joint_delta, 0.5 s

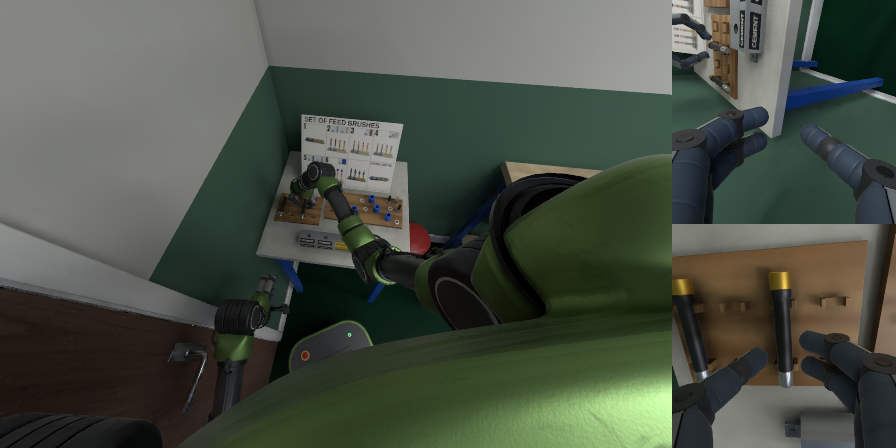R joints -4 22 77 37 -72 117, 657 -109 61, 11 4 -99, -46 -88 -9, 26, tips 0 -22 145, 12 21 146, -12 21 147. L joints -25 -31 137 0 -98 -1, 351 93 113, 67 -33 -67, -60 29 -75, 26, tips 0 22 145, 12 -21 147, -12 -21 147. Torso joints 705. Base. Head -22 60. Camera 96 -25 845, 46 -19 -87, -38 -92 0

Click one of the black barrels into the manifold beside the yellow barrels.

R492558419465479548501t500500500i500500500m500500500 L500500500500500499501t500500500i500500500m500500500 B500500500 E501499
